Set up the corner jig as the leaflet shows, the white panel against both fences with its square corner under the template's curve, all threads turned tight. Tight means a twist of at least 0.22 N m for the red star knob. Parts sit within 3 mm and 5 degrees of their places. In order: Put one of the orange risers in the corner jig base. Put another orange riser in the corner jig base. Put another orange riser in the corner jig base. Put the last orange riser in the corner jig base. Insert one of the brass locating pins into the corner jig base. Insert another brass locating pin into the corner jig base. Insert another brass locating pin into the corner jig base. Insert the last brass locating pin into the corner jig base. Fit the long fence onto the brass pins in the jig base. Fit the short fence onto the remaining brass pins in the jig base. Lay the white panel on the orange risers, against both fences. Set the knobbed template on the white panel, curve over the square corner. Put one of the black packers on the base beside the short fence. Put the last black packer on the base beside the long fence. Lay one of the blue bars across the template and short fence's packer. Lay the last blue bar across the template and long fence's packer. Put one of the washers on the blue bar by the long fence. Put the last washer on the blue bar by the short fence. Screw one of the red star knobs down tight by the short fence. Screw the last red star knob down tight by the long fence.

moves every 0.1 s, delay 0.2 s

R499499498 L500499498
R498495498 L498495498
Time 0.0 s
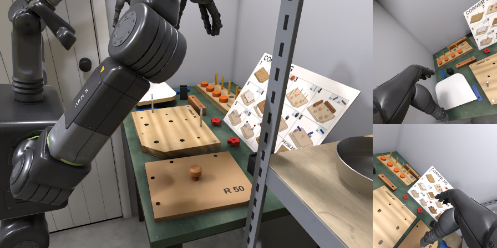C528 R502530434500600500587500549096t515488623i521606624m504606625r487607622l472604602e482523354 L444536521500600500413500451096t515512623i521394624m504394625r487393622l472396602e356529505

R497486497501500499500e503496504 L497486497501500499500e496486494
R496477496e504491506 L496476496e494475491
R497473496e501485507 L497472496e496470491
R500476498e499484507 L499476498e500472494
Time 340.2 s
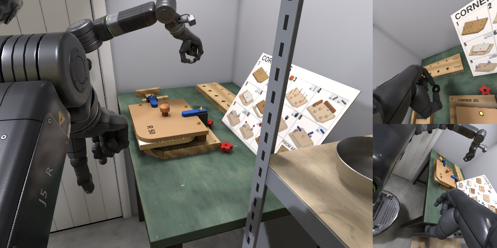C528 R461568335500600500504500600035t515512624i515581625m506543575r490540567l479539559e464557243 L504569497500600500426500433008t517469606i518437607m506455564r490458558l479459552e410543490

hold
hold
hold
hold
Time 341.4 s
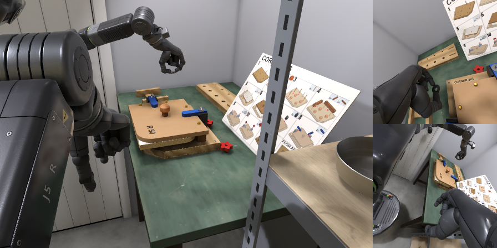C528 R461568335500600500504500600035t515512624i515581625m506543575r490540567l479539559e464558243 L484579493500600500420501440008t517469606i518437607m506455564r490458558l479459552e392552496

L465523493500505501500
L477525495500503501500
L489523497499502501500
L496518499
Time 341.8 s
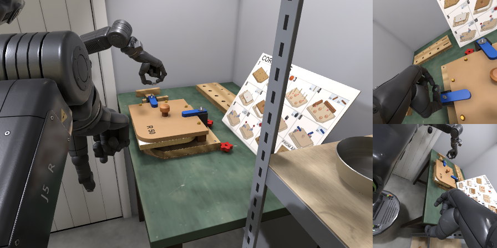C528 R461568335500600500504500600035t515512624i515581625m506543575r490540567l479539559e464558243 L467589490501600500416501446008t517469606i518437607m506455564r490458558l479459552e374562498

L500510500
hold
hold
hold
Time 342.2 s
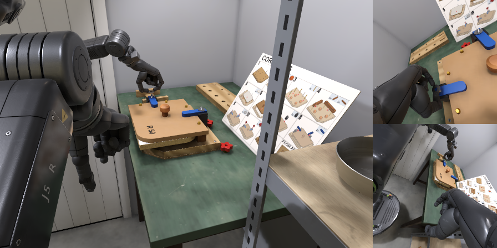C528 R461568335500600500504500600035t515512624i515581625m506543575r490540567l479539559e464558243 L465595490500600499415500447008t517469606i518437607m506455564r490458558l479459552e369565497

hold
hold
L501500499
hold
hold
L500499500
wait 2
L500500501499500500500
L500501502497500500500
hold
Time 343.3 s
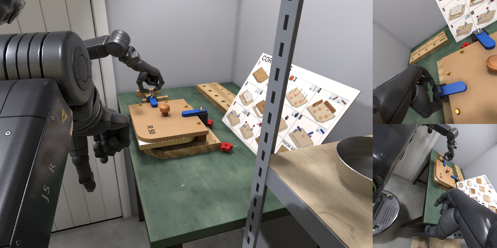C528 R461568335500600500504500600035t515512624i515581625m506543575r490540567l479539559e464558243 L465596490500600499415500447008t517469606i518437607m506455564r490458558l479459552e370565497

hold
L500501499
L500503499
L500504499
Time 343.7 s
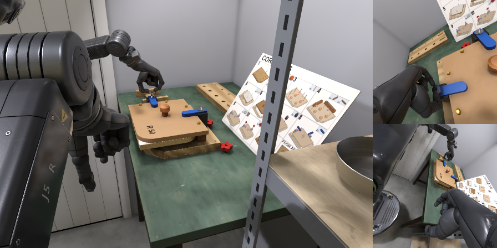C528 R461568335500600500504500600035t515512624i515581625m506543575r490540567l479539559e464558243 L465596491500600497415498447008t517469606i518437607m506455564r490458558l479459552e369566497

L500504500
L500504500
L500504500
L500504499
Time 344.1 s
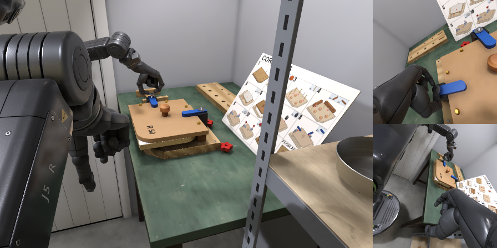C528 R461568335500600500504500600035t515512624i515581625m506543575r490540567l479539559e464558243 L465598490500600497415498447008t517469606i518437607m506455564r490458558l479459552e369566497

L500504499
L500504500
L500504500
hold
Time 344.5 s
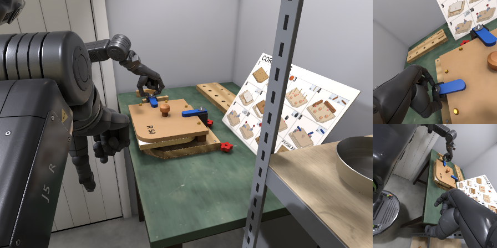C528 R461568335500600500504500600035t515512624i515581625m506543575r490540567l479539559e464558243 L465600490500600497415498447008t517469606i518437607m506455564r490458558l479459552e368566497

hold
L500499500
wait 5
Lt501497499
L500498499t500499500i500501500
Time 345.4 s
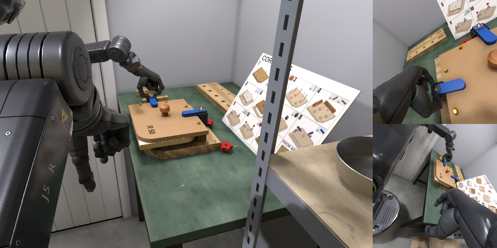C528 R461568335500600500504500600035t515512624i515581625m506543575r490540567l479539559e464558243 L465601491500600497415498447008t517469606i518437607m506455564r490458558l479459552e368567497

Lt500501500i500499500
hold
Lt500503500i500498500
L501498500t499507501i499493500m500501504r500501502l500501502
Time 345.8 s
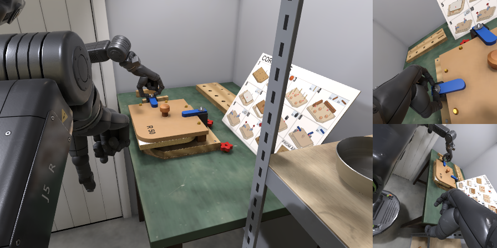C528 R461568335500600500504500600035t515512624i515581625m506543575r490540567l479539559e464558243 L465601490500600497415498447008t518470607i518436607m506455564r490458558l479459552e368567497

L501491500t499507500i499493500m500501507r500503503l501502503
L500484500m500501507r500501506l500501505
L500480499m500500505
L500479499m500500503r500499503l500500503
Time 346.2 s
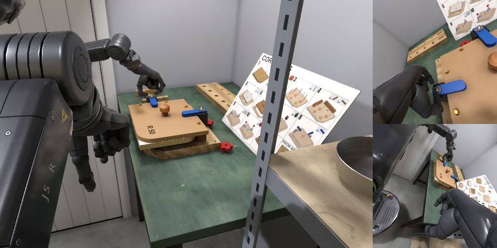C528 R461568335500600500504500600035t515512624i515581625m506543575r490540567l479539559e464558243 L465598491500600497415498447018t517476607i517429608m506457570r490461560l479461555e369566497

L500486499r500500502
Lm500500501r500500502l500500502
hold
hold
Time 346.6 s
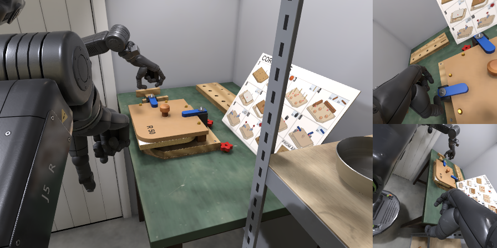C528 R461568335500600500504500600035t515512624i515581625m506543575r490540567l479539559e464558243 L465592490500600497415498447019t517477607i517429608m506457574r490460565l479461558e370565497

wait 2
Lt501502504i500496506m500500505
Lt501511513i501486515m499498521
Lt502523517i504474516m499478542
Lt498530512i506473509m500445544
Lt499522503i505485502m501447527
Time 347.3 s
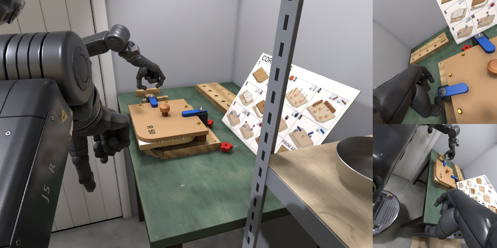C528 R461568335500600500504500600035t515512624i515581625m506543575r490540567l479539559e464558243 L465592490500600497415498447026t517481612i517422616m506457582r490460566l479461560e370565497

Lt498511499i503495500m501464508
Lt499505499i502497499m501483499
hold
Lt499501500
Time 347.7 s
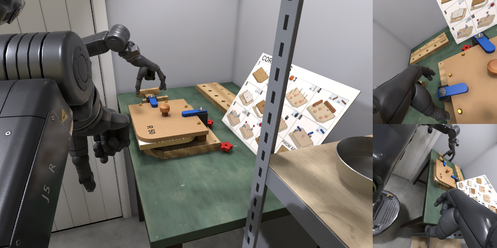C528 R461568335500600500504500600035t515512624i515581625m506543575r490540567l479539559e464558243 L465592490500600497415498447095t517510623i523397625m506402626r490460566l479461560e370565497

hold
hold
hold
L506499498500505499500t500497501i500508502m500505501
L513498496500510499500t500492501i500513501m500510500
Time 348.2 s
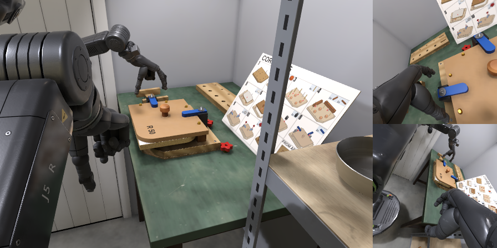C528 R461568335500600500504500600035t515512624i515581625m506543575r490540567l479539559e464558243 L465592490500600497415498447096t515512623i524394624m507394625r490460566l479461560e370565497

L518497494500514500500t500489501i500515501m500513500
L522497493501517500500t500488500i500511500m500512500
L523497493501518500500t500489500i500505500m500511500
L524497492500519499500t500495500i500504500m500505500
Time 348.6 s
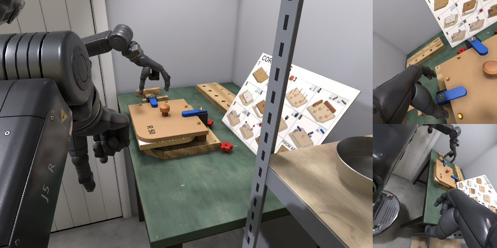C528 R461568335500600500504500600035t515512624i515581625m506543575r490540567l479539559e464558243 L470591489500600496409498459084t515504624i524407625m506404625r490460566l479461560e373564498

L524497492500519499500t500498500i500500499m500501500
L524497492500519499500t500494500i500503500m500501500r500500499l500500499
L524497492500519499500t500498500i500502500m500502500r500500501l501500500
L524496492501519499500t500498500r499500500e524492499
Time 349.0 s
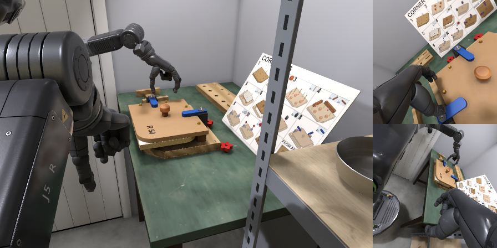C528 R461568335500600500504500600035t515512624i515581625m506543575r490540567l479539559e464558243 L480590486499600497401499485067t515495624i524413625m506413625r490460566l479461560e381561498

L524497492501519499500t500494500i500504500m500504500r500500498l500500499e525492499
L524497492500520499500t500499500i500500501m500501500r499500500l500501500e528493498
L523497493500520500500i500499500r500500501l500500501e529496496
L523496493501519499500l500500501e529495495
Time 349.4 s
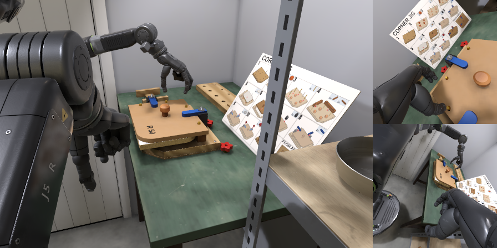C528 R461568335500600500504500600035t515512624i515581625m506543575r490540567l479539559e463557243 L490589482500600498401500514060t515491624i524416625m506415625r490460565l479461559e392558498

L524497492501519499500e531497493
L524498492500519499500t500501500
L523499492500519500500
L523501492501519499500
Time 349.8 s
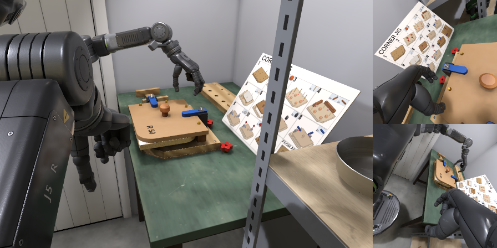C528 R461568335500600500504500600035t515512624i515581625m506543575r490540567l479539559e464558243 L501589479499600499409500542060t515491624i524415625m506415625r490460566l479461560e405556495

L523504492501519499500
L523508492500519499500
L522516492500519500500
L520525493501517500500
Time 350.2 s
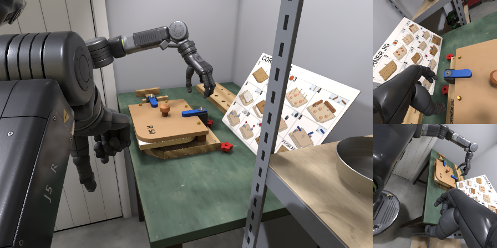C528 R461568335500600500504500600035t515512624i515581625m506543575r490540567l479539559e464558243 L511589476500600499425500566061t515491624i524415625m506415625r490460566l478461560e420557489

L513534496501511499500
L504536499501505499500e506514497
L499530501
L498521500
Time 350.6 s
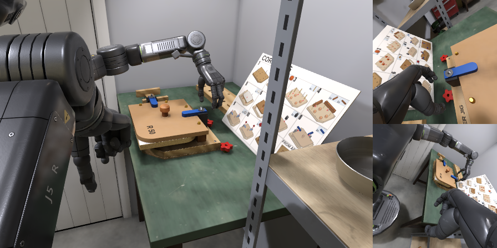C528 R462568334500600500504500600035t515512624i515581625m506543575r490540567l479539559e464558243 L520600473500600499443500582061t515491624i524415625m506415625r490460566l478461560e434562482

L499512499
hold
hold
L499499500
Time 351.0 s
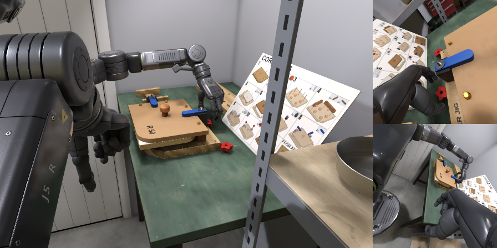C528 R461568335500600500504500600035t515512624i515581625m506543575r490540567l479539559e463558243 L520610473500600500444500583061t515491624i524415625m506415625r490460566l478461560e434566482

hold
hold
L498499500
L497499500
hold
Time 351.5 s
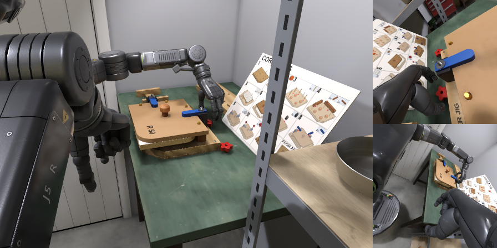C528 R461568335500600500504500600035t515512624i515581625m506543575r490540567l479539559e463558243 L520610473500600500444500583061t515491624i524415625m506415625r490460566l478461560e434566482

hold
hold
L501506501t500495500i500505500m500505500
L501513501
L501516501t500495500i500505500m500505500
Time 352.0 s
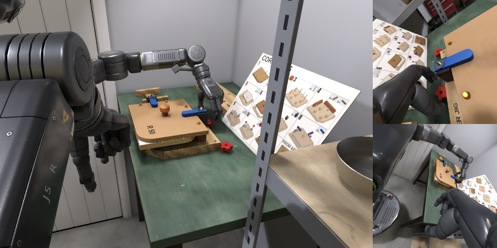C528 R461568335500600500504500600035t515512624i515581625m506543575r490540567l479539559e463558243 L519611473500600500444500583061t515491624i524415625m506415625r490460566l478461560e433566483

L500513500t500496500i500505500m500505500
L499507500t500496500i500505500m500505500
L499501500500500500500t500496500i500505500m500505500
Lt500496500i500505500m500505500
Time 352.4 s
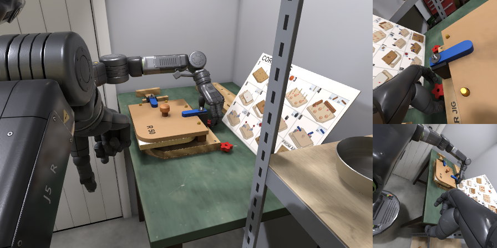C528 R461568335500600500504500600035t515512624i515581625m506543575r490540567l479539559e463558243 L520617473500600500444500583049t515486624i524421625m506421625r490460566l478461560e434569482

Lt500496500i500505500m500505500
Lt500496500i500505500m500505500
Lt500496500i500505500m500505500
Lt500495500i500505500m500505500
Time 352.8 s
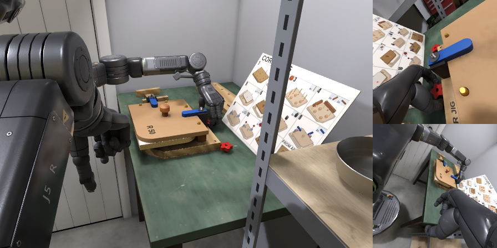C528 R461568335500600500504500600035t515512624i515581625m506543575r490540567l479539559e463558243 L520617473500600500444500583038t515481624i524428625m506428625r490460566l478461560e434570482

Lt500495500i500505500m500505500
Lt499500500i500501500m500505500
Lt500494499i499503499m500502499r500500499
Lt501486497i499506498m500504498r500500497l501500497
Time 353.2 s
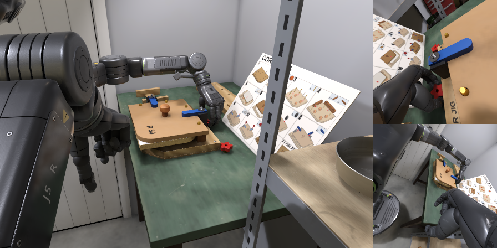C528 R461568335500600500504500600035t515512624i515581625m506543575r490540567l479539559e463558243 L520617473500600500444500583029t515477625i524432626m506433625r490460566l478461560e434570482

hold
Lr500500497
Lt501487497i499507499m500506498r500500497l501500497
hold
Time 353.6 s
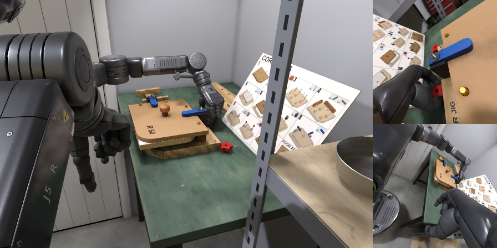C528 R461568335500600500504500600035t515512624i515581625m506543575r490540567l479539559e463558243 L520617473500600500444500583027t515476624i524433625m506434625r490460564l479461558e434570482

L499497500t501486497i499508498r500500497
L499488500m500507498r500499497l500500498
L498477500l500500498
L497466500500498500500t501485496r500499497l500499498e497482502
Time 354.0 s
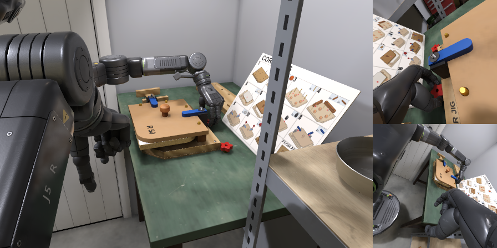C528 R461568335500600500504500600035t515512624i515581625m506543575r490540567l479539559e463558243 L520617473500600500444500583027t515476624i524433626m506434625r490460561l479461555e434570482

L494459501500496500500
L487460503500490500500t502484496m499507497r500499498l500499499
L480465504500484500500i498508498l500499499
L476474506500482500500i498509498r499499499
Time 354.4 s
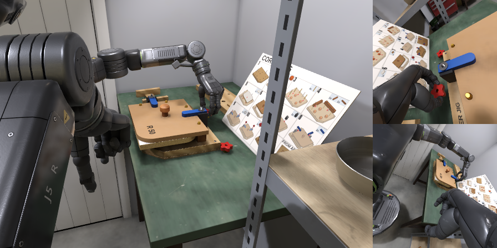C528 R461568335500600500504500600035t515512624i515581625m506543575r490540567l479539559e464558243 L519605474500600500442500581027t515476624i524433625m507434625r490459557l479460552e433563483

L477480506499482500500t502482495m500508497r499498499l500499499
L478485506499481500500i499510497
L478487506500481500500e467491511
L477489506500481500500
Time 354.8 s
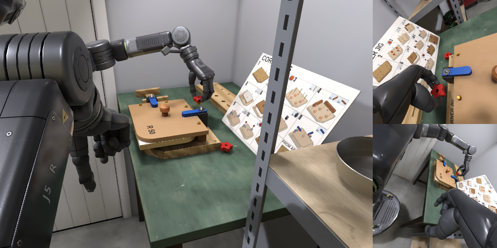C528 R461568335500600500504500600035t515512624i515581625m506543575r490540567l479539559e464558243 L510593476500600500423500564026t516476624i524433626m506435625r490458556l478459551e418559491

L477489505500481500500
L477492505500482501500
L478491506500482500500
L478492506500481500500
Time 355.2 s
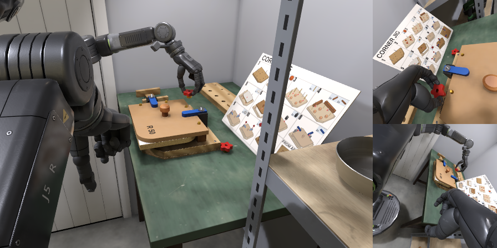C528 R461568335500600500504500600035t515512624i515581625m506543575r490540567l479539559e463557243 L501588479500600500408500539026t516475624i524433625m506435625r490457556l478458551e404556495

L477492506500481500500
L477491506500481500500
L477491506500481500500
L478491505500481501500
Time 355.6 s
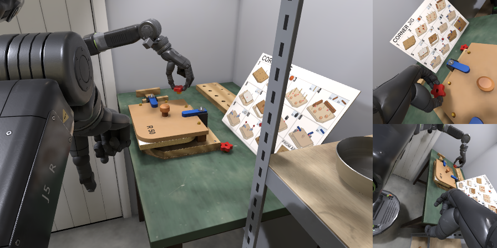C528 R461568335500600500504500600035t515512624i515581625m506543575r490540567l479539559e463557243 L491585482500600500401500513026t516475624i524433625m506435625r490457556l478458551e393556497

L478491505500482501500
L478492505500482500500
L478492506500481500500
L478492506500481501500
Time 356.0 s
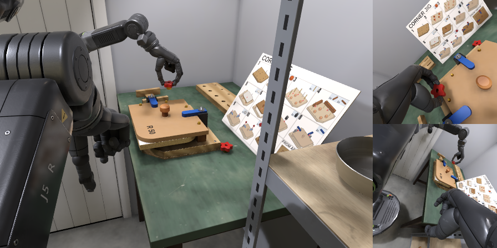C528 R461568335500600500504500600035t515512624i515581625m506543575r490540567l479539559e463557243 L482582485500600500401500484026t516475624i524433625m506435625r490457556l478458551e385557498

L478492506500482501500
L479496506500482500500
L480501505500482500500
L484511504500486501500
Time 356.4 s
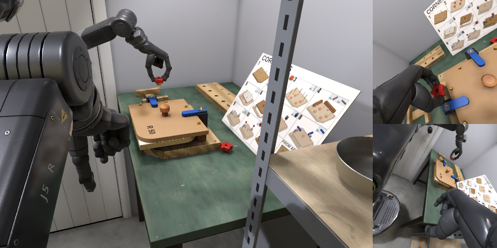C528 R461568335500600500504500600035t515512624i515581625m506543575r490540567l479539559e463557243 L472579487500600500409500458026t516475624i524433625m506435625r490457556l478458551e379558498

L489520502500491501500
L494523501500495501500
L498518500t501483495
L500510500
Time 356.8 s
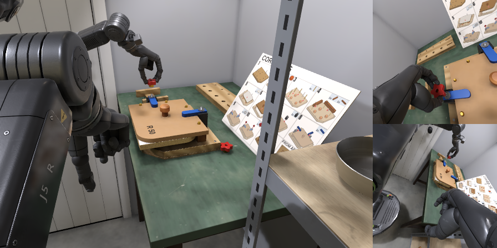C528 R461568335500600500504500600035t515512624i515581625m506543575r490540567l479539559e463557243 L465583489500600500420500440026t516475624i524433625m506435625r490457556l478458551e374561498

hold
hold
hold
hold
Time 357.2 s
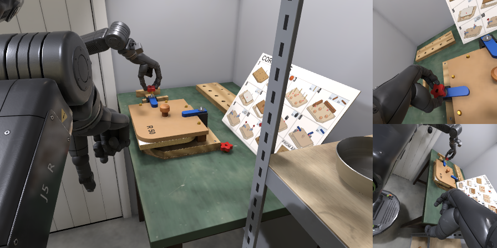C528 R461568335500600500504500600035t515512624i515581625m506543575r490540567l479539559e463557243 L465589490500600500421500438026t515476624i524433625m506435625r490457556l478458551e373563498

hold
L501499499
hold
L501499499
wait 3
L501499500500500499500
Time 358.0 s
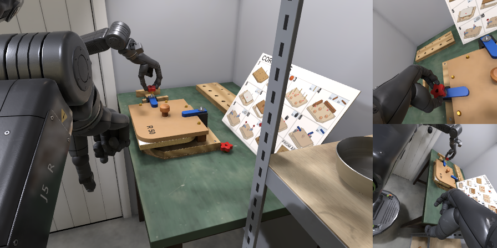C528 R461568335500600500504500600035t515512624i515581625m506543575r490540567l479539559e463557243 L465589490500600500421500438026t515476624i524433625m506435625r490457556l478458551e373562498

L501500501501500498500
L500502501
L500503501
L500504500
L500504500
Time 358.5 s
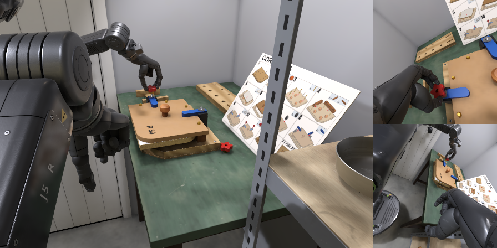C528 R461568335500600500504500600035t515512624i515581625m506543575r490540567l479539559e463557243 L465589490502600501421502438026t515476624i524433625m506435625r490457556l478458551e373563497

L500504500
L500503499
L500502499
hold
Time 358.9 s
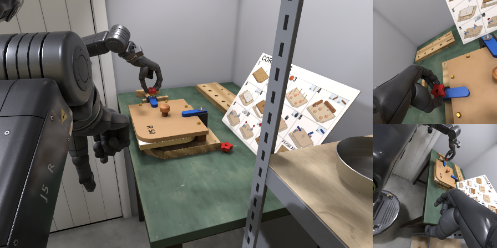C528 R461568335500600500504500600035t515512624i515581625m506543575r490540567l479539559e463557243 L465591490502600501421502438026t515476624i524433625m506435625r490457556l478458551e372563497

L500499500
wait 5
L501500500t501486497i498508498m500506498
L502500501t500495499i499503499m500502499
L503500502t500501500i500499500m500499500
L504500503m500498500
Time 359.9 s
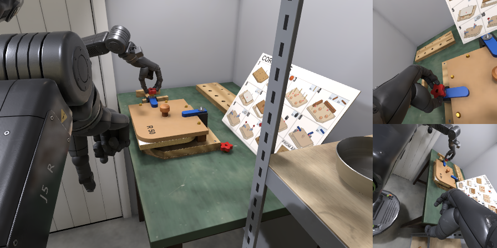C528 R461568335500600500504500600035t515512624i515581625m506543575r490540567l479539559e463557243 L466591490502600501421502438026t515476624i524434625m506435625r490457556l478458551e372563497

L505500503t500500499i500497500m500497500
L505501504t500499499i500497500m500497500
L503501509t500501500i500493500m500494500r500501501l500500501
L502500515t500505500i500489500m500488500r500502504l500501504
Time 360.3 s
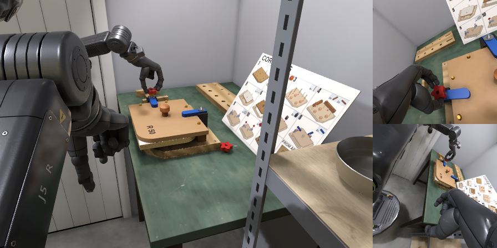C528 R461568334500600500504500600035t515512624i515581625m506543575r490540567l479539559e463557243 L467591491501600501421501438034t515482624i524432625m506434625r490457556l478458551e373563498

L503501517t499503500m500489500l500501503
L507501516t499500500r500501506l501502505
L511500511t499496500i500498500r500501505l500500503
L515500506t500494500r500501504l500500503
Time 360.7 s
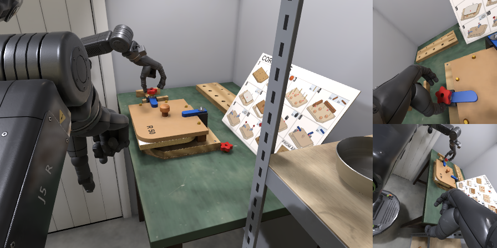C528 R461568334500600500504500600035t515512624i515581625m506543575r490540567l479539559e463557243 L468591495501600500421501438055t515493624i524422625m506422625r490459559l478459554e373563498

L517500499t503492500r500500502
L517499493t506490500r500500502l501500501
L514499487t511490501l501500501
L510499482t515492501
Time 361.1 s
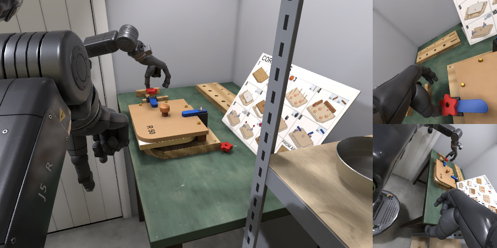C528 R461568335500600500504500600035t515512624i515581625m506543575r490540567l479539559e463557243 L472592499501600500421501438058t507494623i524420625m506420625r490460564l478460557e377562498

L503500479t516499502r500500501l500501501
L495501480t515509502
L488502486t510514502
L484501493t504514501l501500501
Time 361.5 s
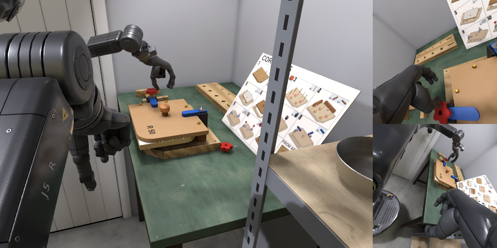C528 R461568335500600500504500600035t515512624i515581625m506543575r490540567l479539559e463557243 L476591494502600500421502439038t514474622i524420625m506420625r490460566l478460559e381561498

L483500501t500512501
L485499506t498510500
L490499510t497507500
L495500514t495504500
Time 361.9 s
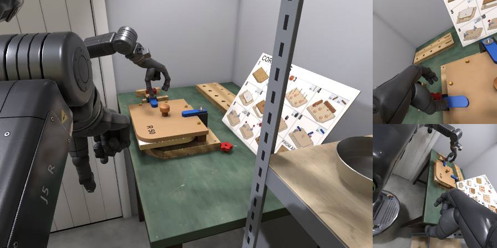C528 R461568334500600500504500600035t515512624i515581625m506543575r490540567l479539559e463557243 L470592491502600501421502438052t525488624i524420625m506420625r490460566l479461560e376563498

L501500515t494500500
L506500514t492496500
L511499510t491492500
L515499506t492489500
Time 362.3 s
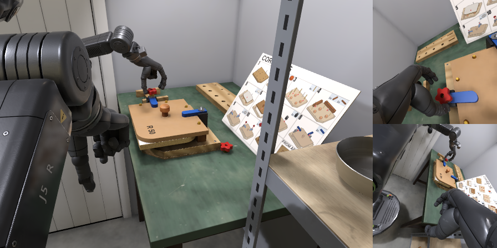C528 R461568334500600500504500600035t515512624i515581625m506543575r490540567l479539559e463557243 L468592496501600500421501438063t523498624i524420625m506420625r490460566l479461560e373564498

L517500500t496488500
L517500493t502487501
L514499487t507488501
L509499482t512491501
